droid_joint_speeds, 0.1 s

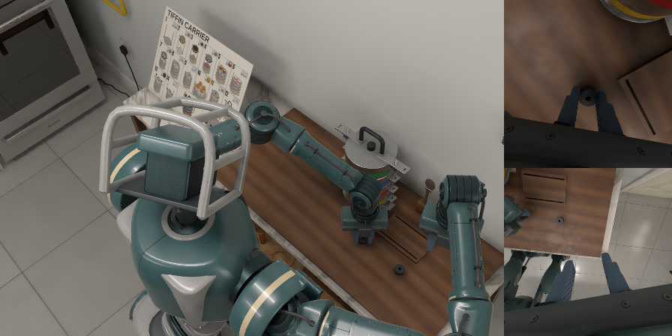R joints 115 68 -99 109 103 -99 22, 412 -328 283, 2 0 -100, 34 -94 0, 40. L joints 86 -8 -113 69 95 -67 121, 437 -102 33, 0 -2 -100, 70 -72 1, 24. Torso joints 385. Base. Camera -217 -587 1378, 36 51 -78, 74 -67 -10

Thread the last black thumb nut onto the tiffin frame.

[0.00, 0.00, 0.00, 0.00, 0.00, 0.00, 0.00, 0.64, 0.10, 0.04, 0.07, 0.09, 0.04, -0.07, 0.03, 1.00, 0.001, 0.000, 0.000, 0.00]
